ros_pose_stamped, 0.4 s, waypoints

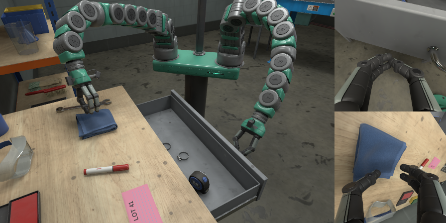R 881 -250 233, 33 35 -88, 33 83 46, 42, tips 0 -30 145, 12 29 146, -12 29 147. L 758 309 37, 60 -37 -71, -53 -85 0, 0, tips 0 5 145, 12 -4 146, -12 -5 146. Camera 1422 225 694, -77 -25 -59, -29 96 -3
right_pose: {position: {x: 0.8812, y: -0.2503, z: 0.2334}, orientation: {x: 0.203, y: 0.947, z: 0.212, w: 0.130}}
right_gripper: {position: 0.0423}
right_thumb: {thumb_x: 0.0000, thumb_y: -0.0302, thumb_z: 0.1455}
right_index: {index_x: 0.0115, index_y: 0.0292, index_z: 0.1464}
right_middle: {middle_x: -0.0115, middle_y: 0.0293, middle_z: 0.1468}
left_pose: {position: {x: 0.7585, y: 0.3086, z: 0.0371}, orientation: {x: 0.888, y: -0.252, z: 0.369, w: 0.104}}
left_gripper: {position: 0.0000}
left_thumb: {thumb_x: 0.0000, thumb_y: 0.0046, thumb_z: 0.1449}
left_index: {index_x: 0.0115, index_y: -0.0044, index_z: 0.1461}
left_middle: {middle_x: -0.0115, middle_y: -0.0047, middle_z: 0.1462}

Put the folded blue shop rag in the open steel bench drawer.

right_pose: {position: {x: 0.8820, y: -0.2477, z: 0.2324}, orientation: {x: 0.560, y: 0.804, z: 0.192, w: 0.052}}
right_gripper: {position: 0.0426}
right_thumb: {thumb_x: 0.0000, thumb_y: -0.0298, thumb_z: 0.1455}
right_index: {index_x: 0.0115, index_y: 0.0296, index_z: 0.1463}
right_middle: {middle_x: -0.0115, middle_y: 0.0294, middle_z: 0.1467}
left_pose: {position: {x: 0.7586, y: 0.3082, z: 0.0372}, orientation: {x: 0.888, y: -0.252, z: 0.369, w: 0.104}}
left_thumb: {thumb_x: 0.0000, thumb_y: 0.0029, thumb_z: 0.1440}
left_index: {index_x: 0.0115, index_y: -0.0030, index_z: 0.1455}
left_middle: {middle_x: -0.0115, middle_y: -0.0031, middle_z: 0.1454}
